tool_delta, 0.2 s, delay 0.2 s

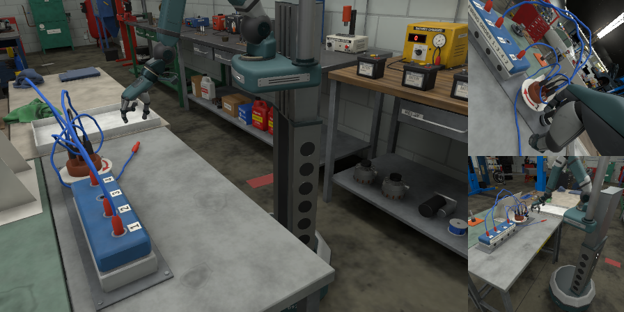R -356 402 1118, -18 98 8, -78 -9 -62, 33, tips 15 14 124, 15 79 125, 6 44 74. Base. Camera 1414, -2 45 89, 100 5 0

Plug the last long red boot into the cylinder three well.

R456477522508513529500t500500500i500500500m500500500 B500500500
